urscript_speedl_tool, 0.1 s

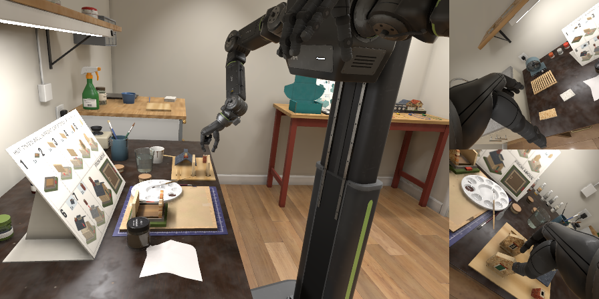R -35 368 1127, 0 100 0, -99 0 -13, 11, tips 13 22 105, 13 56 106, 6 37 62, -8 34 56, -17 32 50. L 119 -9 409, 0 100 0, 92 0 39, 81, tips 13 10 103, 18 -89 104, 3 -90 105, -11 -90 102, -24 -88 86. Base. Camera 478, 2 31 95, 100 -7 0

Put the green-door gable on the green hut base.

speedl(in_tool([0.000, 0.000, 0.000, 0.00, 0.00, 0.00]), a=5) # right
rq_move(220) # right
set_thumb([0.000, 0.000, 0.000]) # right
set_index([0.000, 0.000, 0.000]) # right
set_middle([0.000, 0.000, 0.000]) # right
set_ring([0.000, 0.000, 0.000]) # right
set_little([0.000, 0.000, 0.000]) # right
speedl(in_tool([0.000, 0.000, 0.000, 0.00, 0.00, 0.00]), a=5) # left
rq_move(0) # left
set_thumb([0.000, 0.000, 0.000]) # left
set_index([0.000, 0.000, 0.000]) # left
set_middle([0.000, 0.000, 0.000]) # left
set_ring([0.000, 0.000, 0.000]) # left
set_little([0.000, 0.000, 0.000]) # left
set_base([0.000, 0.000, 0.00])
